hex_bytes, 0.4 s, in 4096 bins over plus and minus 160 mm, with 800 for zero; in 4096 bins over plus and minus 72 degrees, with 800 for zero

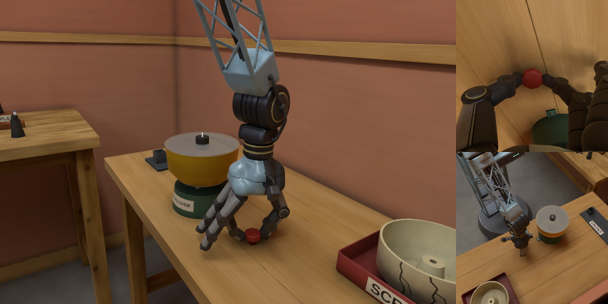R 65 390 577, 0 100 -1, -98 0 -20, 28, tips 0 -27 175, 30 106 171, 0 25 177, -30 108 170. Camera 420, 1 34 94, 100 -3 0

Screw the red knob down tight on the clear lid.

7E58146317FF8017C7E8B8008008008007D681D800800800800800800
